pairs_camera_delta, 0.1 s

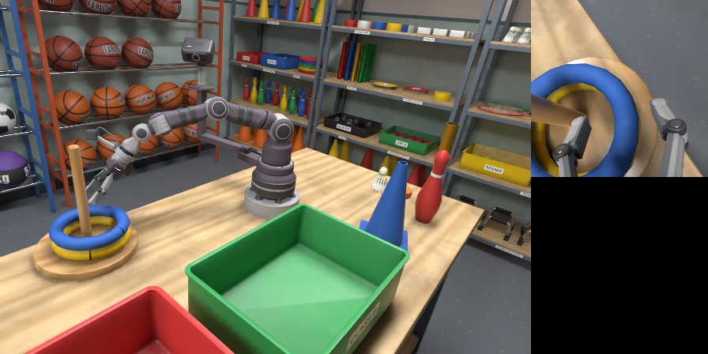R -416 40 834, -63 77 0, -49 -40 78, 57. Camera 532, 9 -90 -42

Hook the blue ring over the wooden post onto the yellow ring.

position x=+27 y=-35 z=+0 rotation rx=+0.3 ry=+0.2 rz=-0.3
